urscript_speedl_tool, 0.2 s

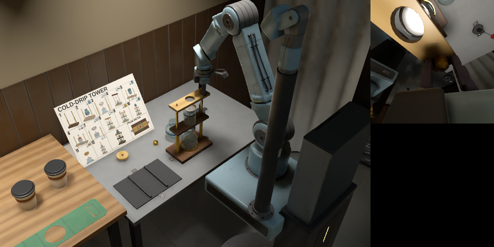R 77 979 1425, -1 100 0, -25 0 97, 35. Base. Camera 1285, 0 63 78, 100 0 0

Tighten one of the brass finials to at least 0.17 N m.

speedl(in_tool([-0.028, 0.008, 0.000, 0.00, -0.01, -1.88]), a=5)
rq_move(131)
set_base([0.000, 0.000, 0.00])
